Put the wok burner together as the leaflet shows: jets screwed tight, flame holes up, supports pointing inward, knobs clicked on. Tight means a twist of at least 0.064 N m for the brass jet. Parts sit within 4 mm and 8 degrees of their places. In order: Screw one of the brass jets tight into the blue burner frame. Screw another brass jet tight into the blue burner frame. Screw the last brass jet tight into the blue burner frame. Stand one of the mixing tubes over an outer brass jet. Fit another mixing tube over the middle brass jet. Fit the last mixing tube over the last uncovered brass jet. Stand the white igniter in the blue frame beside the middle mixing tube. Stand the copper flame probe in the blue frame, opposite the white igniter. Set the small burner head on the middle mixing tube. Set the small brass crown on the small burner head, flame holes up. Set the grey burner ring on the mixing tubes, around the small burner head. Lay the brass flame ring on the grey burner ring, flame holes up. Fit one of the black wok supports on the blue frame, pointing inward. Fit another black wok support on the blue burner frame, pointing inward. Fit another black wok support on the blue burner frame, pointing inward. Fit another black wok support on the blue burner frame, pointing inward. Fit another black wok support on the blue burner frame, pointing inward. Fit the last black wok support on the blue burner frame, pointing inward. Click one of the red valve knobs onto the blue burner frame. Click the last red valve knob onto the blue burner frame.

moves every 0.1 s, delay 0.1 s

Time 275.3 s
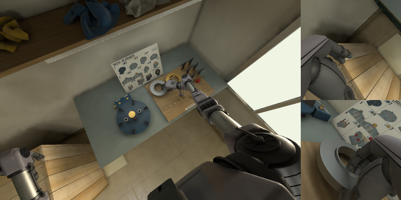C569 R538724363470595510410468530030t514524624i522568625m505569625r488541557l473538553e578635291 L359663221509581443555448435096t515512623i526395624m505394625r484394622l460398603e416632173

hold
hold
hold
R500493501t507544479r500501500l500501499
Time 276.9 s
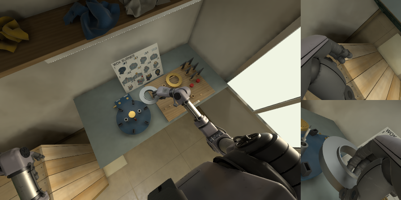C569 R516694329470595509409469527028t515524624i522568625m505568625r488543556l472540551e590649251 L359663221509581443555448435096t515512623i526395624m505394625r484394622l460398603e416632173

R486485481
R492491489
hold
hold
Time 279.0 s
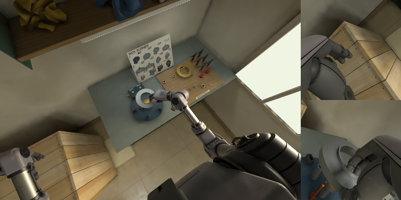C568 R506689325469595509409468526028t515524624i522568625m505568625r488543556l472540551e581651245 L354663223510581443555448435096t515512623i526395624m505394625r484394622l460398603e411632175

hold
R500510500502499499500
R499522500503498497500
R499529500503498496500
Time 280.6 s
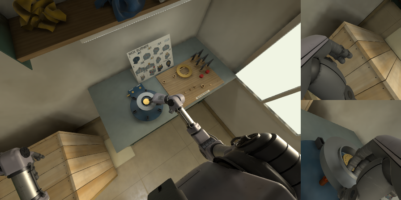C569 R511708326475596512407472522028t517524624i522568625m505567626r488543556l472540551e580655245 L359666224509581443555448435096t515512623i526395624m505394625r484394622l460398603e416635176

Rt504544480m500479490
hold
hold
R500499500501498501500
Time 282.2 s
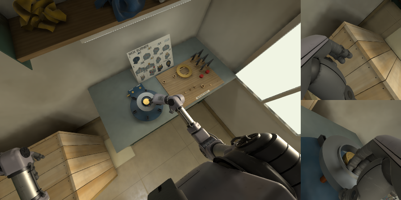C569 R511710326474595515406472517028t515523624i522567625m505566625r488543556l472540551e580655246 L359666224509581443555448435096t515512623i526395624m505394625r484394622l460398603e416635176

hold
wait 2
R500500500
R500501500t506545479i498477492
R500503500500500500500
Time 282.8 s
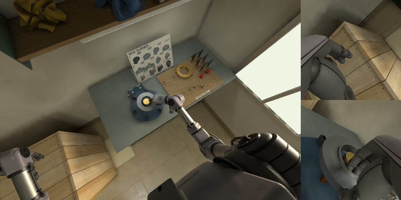C569 R511710326474595515406472517028t515523624i522567625m505566625r488543556l472540551e580655246 L359666224509581443555448435096t515512623i526395624m505394625r484394622l460398603e416635176

R500504500
R500505500
R501506500
R501506500
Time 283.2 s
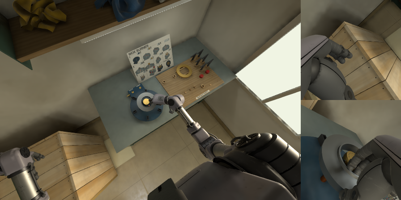C569 R511711326474595515406471517028t514523624i522566625m505566625r488543556l472540551e580655246 L359666224509581443555448435096t515512623i526395624m505394625r484394622l460398603e416635176

hold
R500503500
Rt508545478m500481492
hold
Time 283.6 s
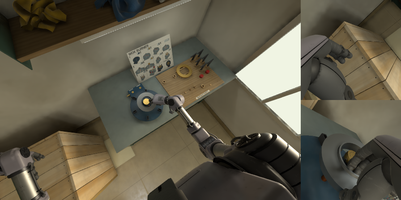C569 R511712326473595515406471517028t514523624i522566625m505566625r488543556l472540551e580655247 L359666224509581443555448435096t515512623i526395624m505394625r484394622l460398603e416635176

Rt507541482i499481493m500483494
Rt506534488i499485495m500487496r500500499
Rt505527491i499488496m500491497
Rt505523493i499490497m500492498
Rt504519495i499492498m500494499
R501502500500498499500t504517496i500493498m500495499
R502501501500497500500t503516496
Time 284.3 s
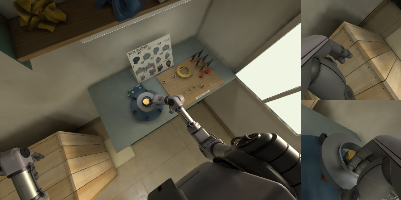C569 R511712326474595515406471517029t515523624i522567625m505567626r488543555l472540551e580655247 L359666224509581443555448435096t515512623i526395624m505394625r484394622l460398603e416635176

Rt502515497i500494499m500496499
R501501500t502514497
Rt501513498
hold
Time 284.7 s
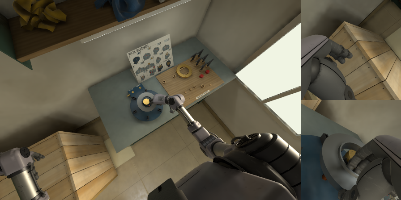C569 R512712327473595514405471514030t516523624i522568625m505567626r488543555l472540551e581654248 L359666224509581443555448435096t515512623i526395624m505394625r484394622l460398603e416635176

Rt501512497
R499501500500502499500i500494498
R497501499500505499500m500496499
R497500499500506500500
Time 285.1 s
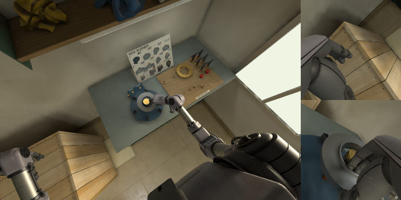C569 R512713327474595515405471515030t516523624i522567625m505567626r488543555l472540551e581655247 L359666224509581443555448435096t515512623i526395624m505394625r484394622l460398603e416635176

Ri500495499
hold
hold
hold
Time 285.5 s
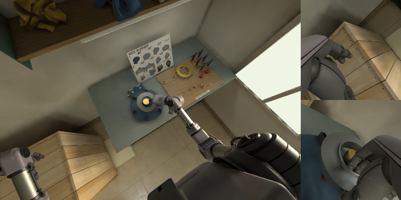C569 R511713326474595516406471520030t514522624i522567625m505567626r488543555l472540551e579655245 L359666224509581443555448435096t515512623i526395624m505394625r484394622l460398603e416635176

R502500501500495500500
R504500502500490500500
hold
R501500501499497500500
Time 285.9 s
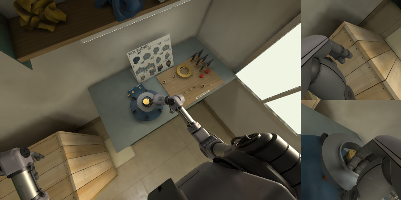C568 R507709326473595514405471513030t515523624i522567625m505567626r488543555l472540551e576651248 L354663223510581443555448435096t515512623i526395624m505394625r484394622l460398603e411632175

R500501499
hold
hold
R496500499500507500500
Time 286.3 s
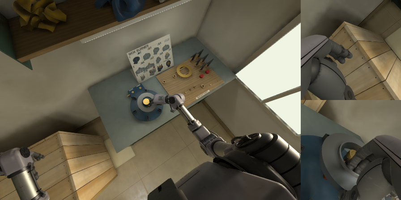C569 R512713327473595513405471511030t515523624i522567625m505567626r488543555l472540551e582654249 L359666224509581443555448435096t515512623i526395624m505394625r484394622l460398603e416635176

R494500499500513500500
R494501498500511500500
hold
hold
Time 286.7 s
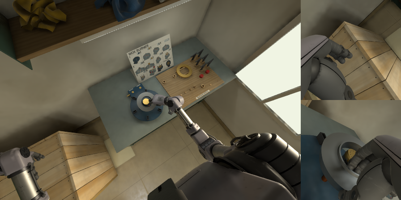C568 R505710325474595516407471522030t515523624i522567625m505567626r488543555l472540551e574652244 L354663223510581443555448435096t515512623i526395624m505394625r484394622l460398603e411632175

hold
R500499498499502500500
R500498496498505501500
R500498496496505501500
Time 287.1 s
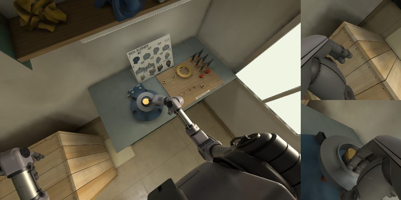C569 R511713326475596516407472524030t515523624i522568625m505568626r488543555l472540551e578655244 L359666224509581443555448435096t515512623i526395624m505394625r484394622l460398603e416635176

R500498499495503501500
R499497501496501501500
Rt501511498m500494497
R500499500
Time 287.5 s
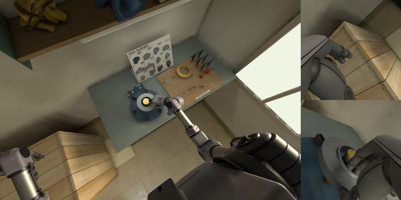C569 R510712325475596511409473530030t516523624i522569625m505568627r488543555l472540551e578655243 L359666224509581443555448435096t515512623i526395624m505394625r484394622l460398603e416635176

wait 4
R500500500
hold
hold
hold
R500500500t500506499i500497499m500497499
Rt501500500i500500501m500500501
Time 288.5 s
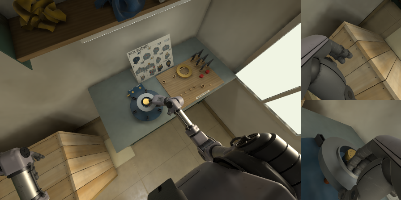C569 R510712325475596511409473530031t516523624i522568625m505568626r488543555l472540551e578655243 L359666224509581443555448435096t515512623i526395624m505394625r484394622l460398603e416635176

Rt500499500i500501500m500501500
hold
Rt500499500i500501499m500501499
Ri500502500m500502500
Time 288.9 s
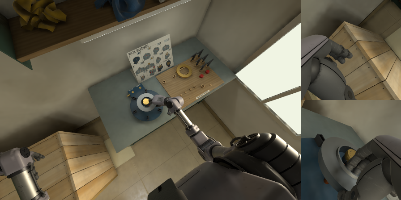C569 R510712325475596511409472530034t516521624i522570626m505569626r488543555l472540551e578655243 L359666224509581443555448435096t515512623i526395624m505394625r484394622l460398603e416635176

Rt500496500i500505500m500505500
Ri500504500m500506500
Rm500506500
Rt500501500
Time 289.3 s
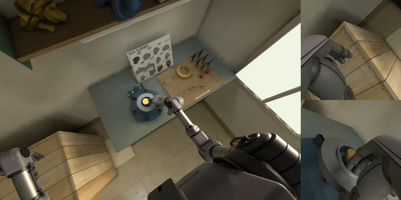C569 R510712325474596511409472530041t516518624i523574626m505573626r488543555l472540551e578655243 L359666224509581443555448435096t515512623i526395624m505394625r484394622l460398603e416635176

hold
Rt500502500
R501500499
Rm500500499
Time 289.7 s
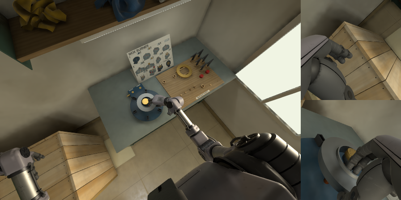C569 R511712325474596511409472530042t516519624i523574625m505576626r488543555l472540551e578655243 L359666224509581443555448435096t515512623i526395624m505394625r484394622l460398603e416635176

R501494500m500499500
R501485501500501500500m500498500
R508481503500507499500t500498500i500503500m500502500r500498505l500499504
R520483507499518498500r500497507l501498505
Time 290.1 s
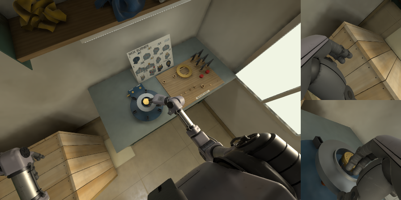C569 R511708325475596512409472531041t516519624i523575625m505575626r488543555l472540551e579655242 L359666224509581443555448435096t515512623i526395624m505394625r484394622l460398603e416635176

R532487511499528498500t499498500i500502500r500498508l501498506
R539492514499535498500m500500499r500499506l500499505
R543496516499538498500m500499500
R544497517498540498500r500500502l500500502
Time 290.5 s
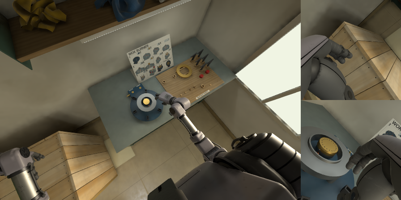C569 R525704330484597518429476566045t515517624i523577625m505577625r489540564l473538558e583654234 L359666224509582443555448435096t515512623i526395624m505394625r484394622l460398603e416635176

R544497518498540498500
R544498518498540498500
R544498518498539498500
R545497519498540498500
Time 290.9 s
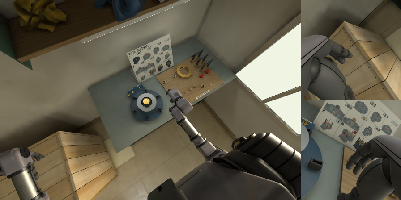C569 R544703337496598519475480595045t515517624i523577625m505577626r489540566l473538559e585653231 L359666224509582443555448435096t515512623i526395624m505394625r484394622l460398603e416635176

R545497519498541499500
R545497519498540499500
R546497519497540500500
R547497519497540500500
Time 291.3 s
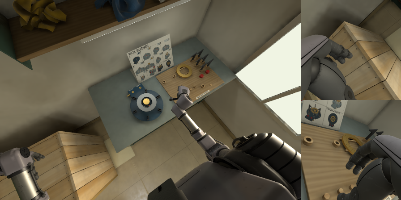C568 R558698344506599515530484594045t515517624i523577625m505577626r489540566l473538559e582650238 L354663223510581443555448435096t515512623i526395624m505394625r484394622l460398603e411632175

R546498519497540501500
R545497519498540501500
R546497520498540501500
R547497519498540502500
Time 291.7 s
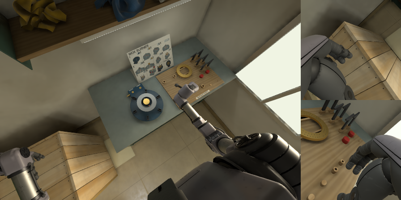C568 R577697351509599507577489563045t515517624i523577625m505577626r489540566l473538559e584649253 L354663223510581443555448435096t515512623i526395624m505394625r484394622l460398603e411632175

R545497517498538502500
R541497516499535502500
R534497513499530501500
R527498510499523501500
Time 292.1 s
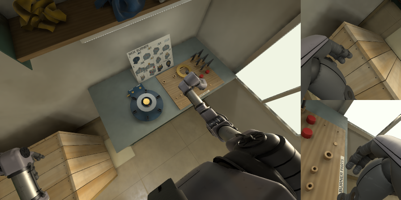C569 R600699359507600502598493516045t515517624i523577625m505577626r489540566l473538559e591647272 L359666224509582443555448435096t515512623i526395624m505394625r484394622l460398603e416635176

R518498507500515501500
R509499503500507500500
hold
hold
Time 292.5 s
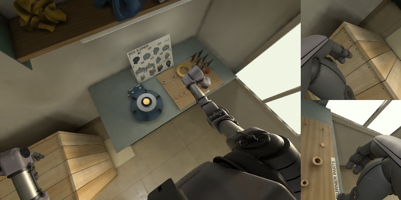C569 R606699361506600500600494498045t515517624i523577625m505577626r489540566l473538559e591643280 L359666224509581443555448435096t515512623i526395624m505394625r484394622l460398603e416635176

hold
B500497504
B499487515
B499473531
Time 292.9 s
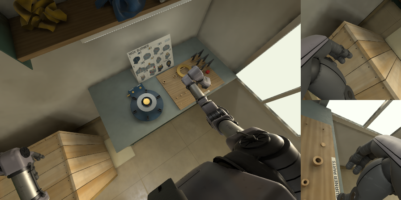C569 R606699361506600500600494499045t515517624i523577625m505577626r489540566l473538559e591643280 L359666224510581443555448435096t515512623i526395624m505394625r484394622l460398603e416635176

B499459547
B499449559
B499442567
B499438571
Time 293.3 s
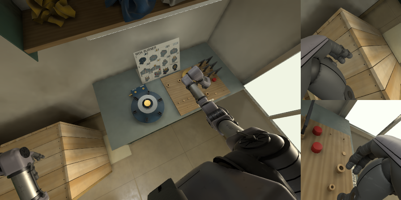C568 R603695361507600500600493501045t515517624i523577625m505577626r489540566l473538559e589640278 L359662218511582443557448436096t515512623i526395624m505394625r484394622l460398603e414631172

B499437573
B499443566
B500449560
B500460547
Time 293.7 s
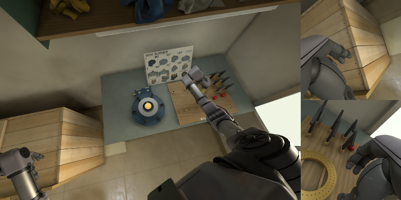C569 R600695359507600500600493500045t515517624i523577625m505577626r489540566l473538559e585640276 L355663218511582443556448436096t515512623i526395624m505394625r484394622l460398603e410631171

B499473533
B499487516
hold
hold
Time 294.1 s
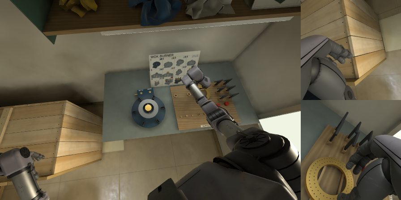C569 R602694356507600500600493497045t515517624i523577625m505577626r489540566l473538559e585638276 L353661223509582443554448434096t515512623i526395624m505394625r484394622l460398603e409630173

hold
hold
hold
R500514500
R501529499
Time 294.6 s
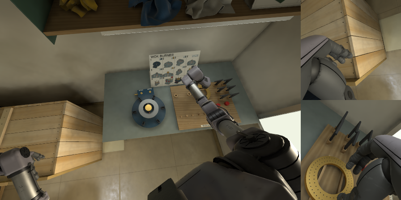C569 R600696360507600500600493501045t515517624i523577625m505577626r489540566l473538559e588640279 L357663216511581443557448436096t515512623i526395624m505394625r484394622l460398603e415632169

R501539498
R501539499
R501534499
R500527499
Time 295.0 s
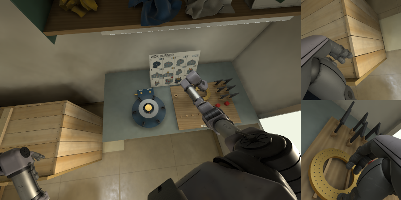C569 R604712360507600500600493499045t515517624i523577625m505577626r489540566l473538559e583644281 L358666221510581443556448436096t515512623i526395624m505394625r484394622l460398603e415634173

R501515499
R500505500
R500501500500500501500
hold
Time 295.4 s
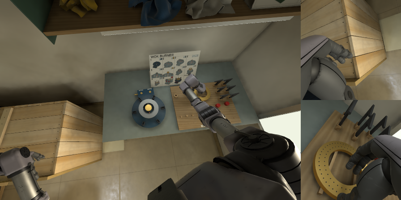C569 R604720359507600500600493499045t515517624i523577625m505577626r489540566l473538559e579644283 L358666221510581443556448436096t515512623i526395624m505394625r484394622l460398603e415634173

hold
R499508501
R499516501
R498521501
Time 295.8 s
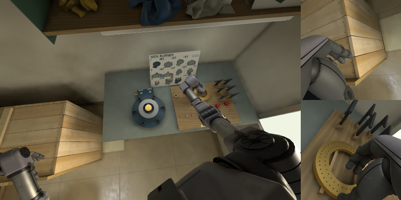C569 R604721360506600500600494499045t515517624i523577625m505577626r489540566l473538559e578643284 L358666221510581443556448436096t515512623i526395624m505394625r484394622l460398603e415634173

R500520500
R500515500
R500509499
R500504500
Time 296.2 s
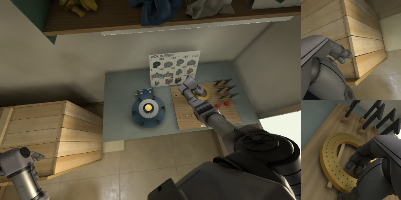C569 R604729360506600499600494499045t515517624i523577625m505577626r489540566l473538559e572641289 L358666221510581443556448436096t515512623i526395624m505394625r484394622l460398603e415634173

R500501500
hold
Rt500501501i500498500m500498500
Rt500505501i500495500m500494500
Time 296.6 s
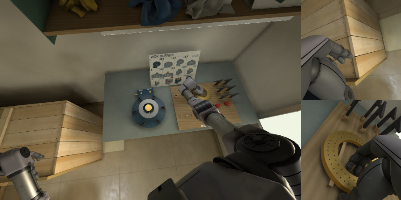C569 R604730360506600500600494499045t515517624i523577625m505577626r489540566l473538559e571640290 L358666221510581443556448436096t515512623i526395624m505394625r484394622l460398603e415634173

Rt500505500
Rt500506500i500495500m500494500
Rt500505500i500495500m500494500
Rt500505500i500495500m500494500
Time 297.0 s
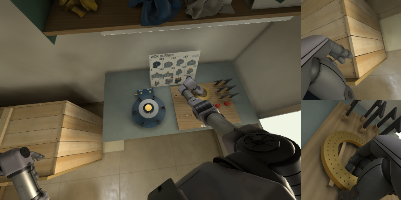C569 R604730360506600500600494499034t515522625i523572625m505570626r489540566l473538559e571640290 L358666221510581443556448436096t515512623i526395624m505394625r484394622l460398603e415634173

Rt500505500i500495500m500494500
Rt500501500i500495500m500500499
Rt500502500i500499500m500498499
Rt502519495i499492498m500490496r500500499l500500499
Rt504536485i499484494m500481492r500500497l500500498
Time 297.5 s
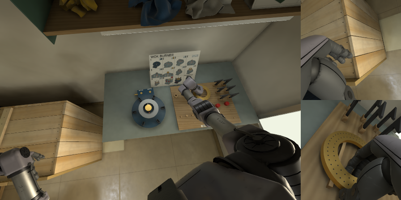C569 R604730360506600500600494499026t515526625i522567626m505566626r489540566l473538559e571640290 L358666221510581443556448436096t515512623i526395624m505394625r484394622l460398603e415634173

Rt506546476i498477490m500476488l500500497
Rt506544477i498477491r500500497
Ri498476491m500475488r500500497l500500498
Rl500500498
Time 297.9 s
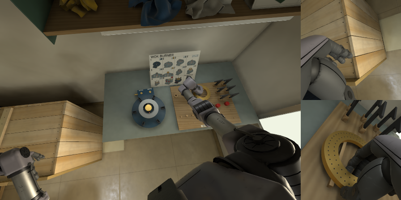C569 R603730360505600500600495499022t514529624i522566625m505566625r489540562l473538556e571640290 L358666221510581443556448436096t515512623i526395624m505394625r484394622l460398603e415634173

Rr500500497l500500498
hold
Rr500501497l500501498
hold
hold
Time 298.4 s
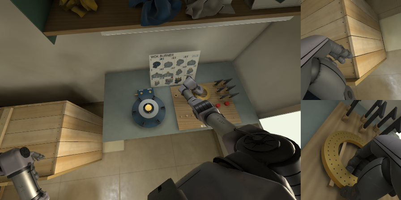C569 R603730360505600500600495499022t514529624i522566625m505566625r488541558l473538553e571640290 L358666221510581443556448436096t515512623i526395624m505394625r484394622l460398603e415634173

R501500499r500501499l500501498
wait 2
Rr500501499l500501499
hold
R500497499
